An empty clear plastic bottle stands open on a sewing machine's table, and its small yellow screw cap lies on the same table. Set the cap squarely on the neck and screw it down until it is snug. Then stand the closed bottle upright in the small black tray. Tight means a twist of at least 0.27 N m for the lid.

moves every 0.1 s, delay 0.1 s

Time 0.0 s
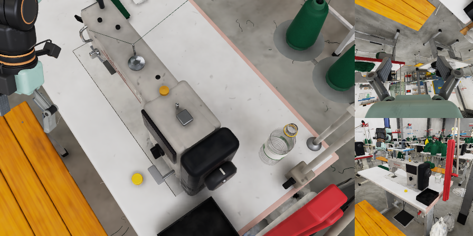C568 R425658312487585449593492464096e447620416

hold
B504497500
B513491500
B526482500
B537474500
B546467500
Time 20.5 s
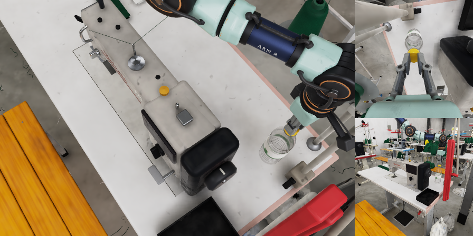C568 R566679318500600500414500449017e499606354

R490519505500523502500
R490519505500520502500
R490520505500515501500
R491520505501509501500
hold
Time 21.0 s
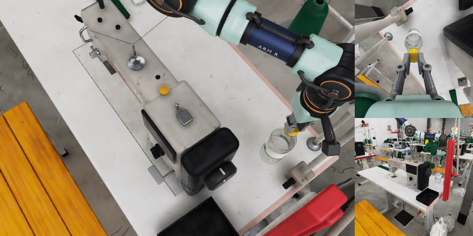C568 R566679318500600500402500482017e499606354

hold
R490520505500502502500
hold
hold
R496504502
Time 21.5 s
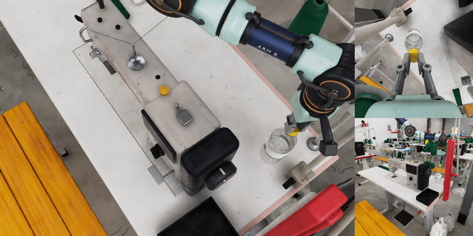C568 R566679318501600500401501487017e499606354

R495506502500500501500
R499502501
R500497500500500500531
R501496500
hold
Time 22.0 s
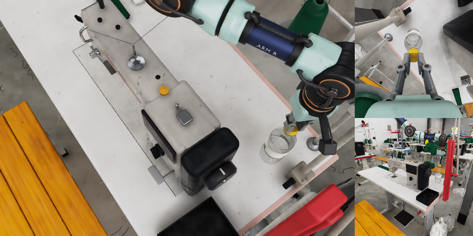C568 R566679318500600500401500487016e499607354

R500500500
hold
hold
R500501500500498499500
R500501500497491496500
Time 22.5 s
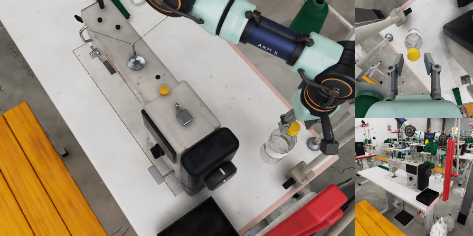C568 R566678318500600500401500487047e499606354

R499502500494482492500
R498504501491474489500
R499505500488469487500
R499506501485466487500
R499507501483467487500
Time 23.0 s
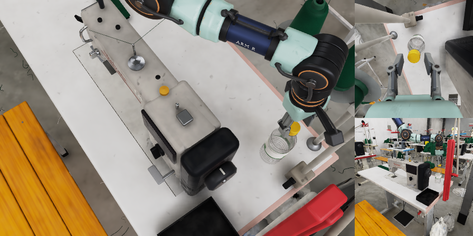C568 R566679318517598491412510453047e489615359

R499507501483471489500
R499506500484476491500
R500505500486481493500
R499504500489486495460
R499503500494493498460
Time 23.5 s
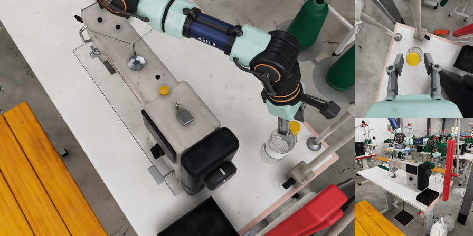C568 R565682318539590479445505417047e475622367

R500501500498497499460
R500500500500500500465
R500500500
hold
hold
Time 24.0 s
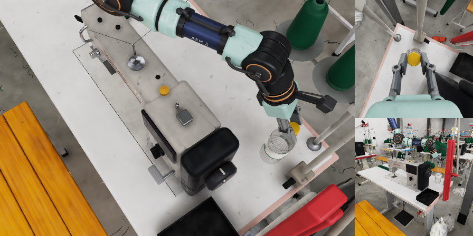C568 R565683318544587477453500412030e473623368

hold
R499488499
R497474496499500499500
R494460489498501499500
R491451483497501499500
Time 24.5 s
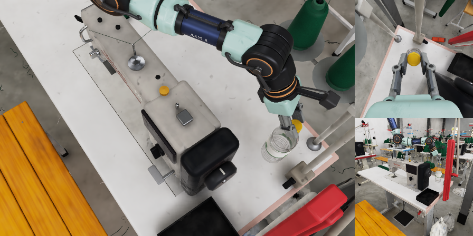C568 R565677318544587476453500412030e472623368

R488447477496502499500
R485447474496502498500
R483448472495502498500
R481448470495502499500
R478451471496503500500
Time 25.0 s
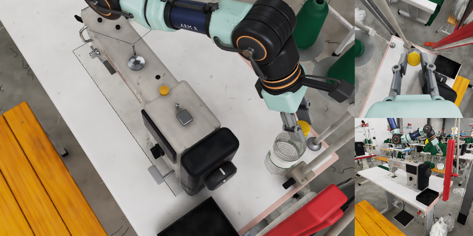C568 R557648305546583469450495413030e470624366

R474453471496503500500
R466458470496503501500
R461467468497504502500
R458484465499505503500
R457501462500506503500
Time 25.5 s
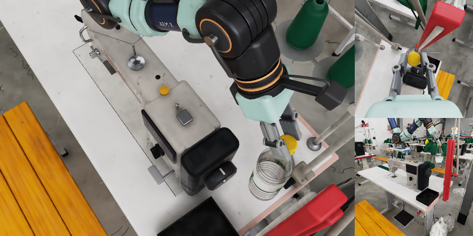C568 R540628290544581462446490417030e470622359

R460520461501508502500
R467533464502509501500
R473543468503511500500
R476548473503511499500
R477551479504511498500
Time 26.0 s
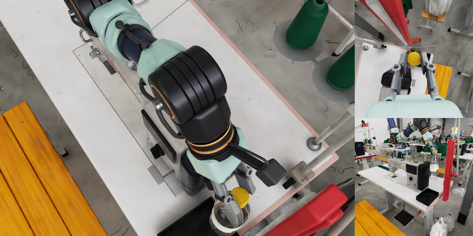C568 R524640273537584460436492424030e465622355

R478550483505511498500
R481545488505509499500
R484539492504507500500
R489528497502505500500
R494520498501503500500
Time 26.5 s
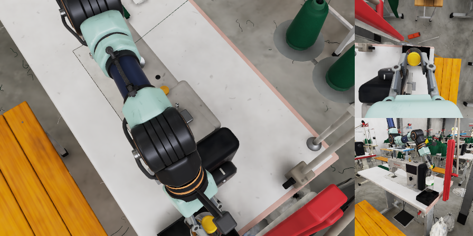C568 R513665264532586461423500436030e461623355

R497511500
hold
hold
hold
hold
R501509499501500500500
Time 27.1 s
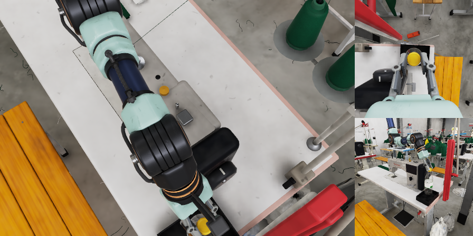C568 R512669264531587461422500437030e461623356

R501517499501501500500
R500519500
R500516501
R500514500
R500512500
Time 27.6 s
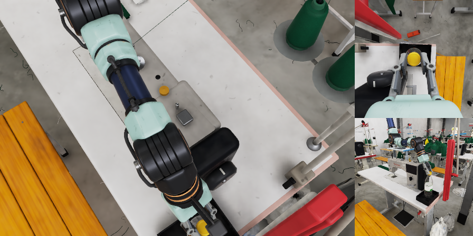C568 R513677264531587462422501438030e461623355

R499510500
R500509500500500500512
R500506500
hold
hold
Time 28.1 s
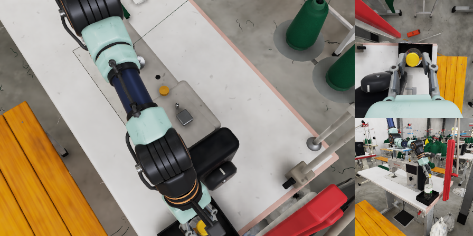C568 R513682264531587462422501438042e461623355

hold
hold
R497491504500500501518
R493482509499499501500
R490474515499500502500
R489471517499501503500
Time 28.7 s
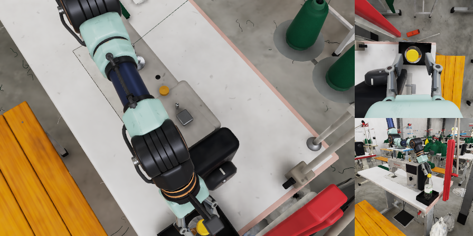C568 R511677266531587461422499437056e460623357

R491472517499501504500
R492478516499501505500
R495485512500501505500
R496491509500501504500
R498495504
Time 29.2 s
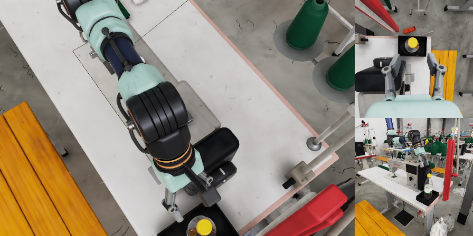C568 R506665274523588459421493439060e457626364

hold
hold
hold
hold
hold
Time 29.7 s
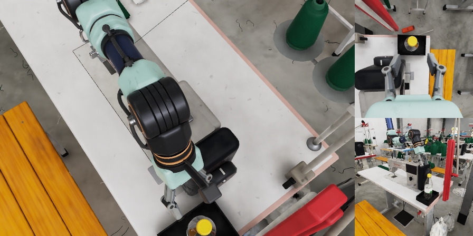C568 R506664275522588459421492439060e457626365

hold
hold
hold
hold
hold
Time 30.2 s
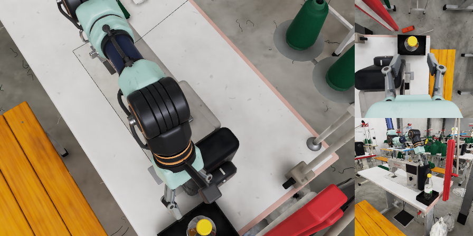C568 R506664275522588459421492439060e457626365

done
